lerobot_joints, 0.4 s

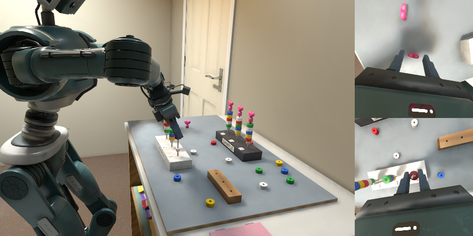R joints 98 34 -109 120 -117 68 81, 445 -81 134, 41 10 -91, 22 -98 0, 23. L joints 92 74 -115 124 -118 53 41, 413 288 70, 35 -11 -93, -31 -95 0, 49. Torso joints 419. Base. Camera 367 -906 460, 8 95 -31, 100 -8 2
{"right_j1.pos": 97.6, "right_j2.pos": 34.1, "right_j3.pos": -108.7, "right_j4.pos": 120.3, "right_j5.pos": -117.5, "right_j6.pos": 68.4, "right_j7.pos": 81.1, "right_grip.pos": 20, "left_j1.pos": 91.8, "left_j2.pos": 73.9, "left_j3.pos": -115.2, "left_j4.pos": 124.0, "left_j5.pos": -118.1, "left_j6.pos": 53.5, "left_j7.pos": 41.3, "left_grip.pos": 44, "t1.pos": 419.5, "forward.pos": 0.0, "left.pos": 0.0, "turn_left.pos": 0.0}

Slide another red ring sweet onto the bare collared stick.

{"right_j1.pos": 93.5, "right_j2.pos": 33.3, "right_j3.pos": -111.6, "right_j4.pos": 119.2, "right_j5.pos": -123.7, "right_j6.pos": 66.1, "right_j7.pos": 83.6, "right_grip.pos": 18, "left_j1.pos": 90.8, "left_j2.pos": 72.1, "left_j3.pos": -118.4, "left_j4.pos": 122.0, "left_j5.pos": -120.6, "left_j6.pos": 49.8, "left_j7.pos": 41.9, "left_grip.pos": 44, "t1.pos": 420.4, "forward.pos": 0.0, "left.pos": -0.1, "turn_left.pos": 0.0}
